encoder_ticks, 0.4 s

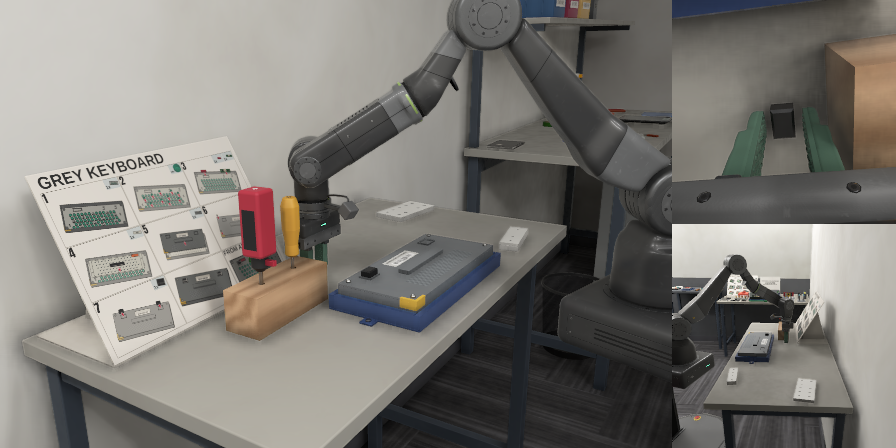R joints -49 54 67 0 58 35, 502 414 19, 0 0 -100, -25 97 0, 29. Torso joints 424. Base. Camera -374 1085 448, 74 -61 -28, -64 -77 -2
1487,2666,2814,2047,2711,2444,29,424,0,0,2048

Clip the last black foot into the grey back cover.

1488,2666,2814,2047,2712,2444,0,424,0,0,2048
